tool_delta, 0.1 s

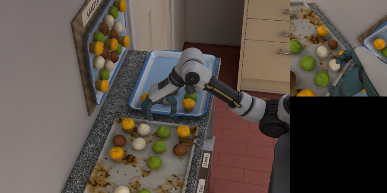R -9 1021 1122, 0 100 0, -100 0 -6, 56, tips 15 11 124, 23 82 125, 7 82 125, -10 40 66, -22 39 59. Base. Camera 1112, -4 64 77, 100 6 0

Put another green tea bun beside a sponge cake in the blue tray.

R541510500500500481500t500499500i500500500m500500500r500500500l500500499 B500500500
